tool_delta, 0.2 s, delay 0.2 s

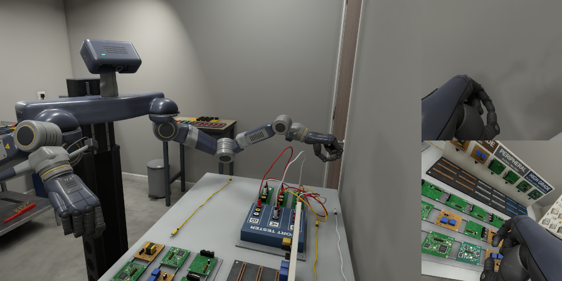R -265 348 518, 0 100 0, 82 0 -57, 10, tips 17 29 107, 18 64 108, 7 43 74, -10 41 66, -21 39 60. L 464 339 975, 48 86 -17, -78 51 36, 0, tips 17 -40 106, 19 -51 108, 7 -44 69, -10 -41 61, -21 -40 55. Base. Camera 508, 0 26 97, 100 0 0

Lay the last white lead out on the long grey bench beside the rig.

R500500500500500500501t500500500i500500500m500500500l499500499 L509550589483501500500t500498499i500502499m499500499r500501500l500501500 B500500500
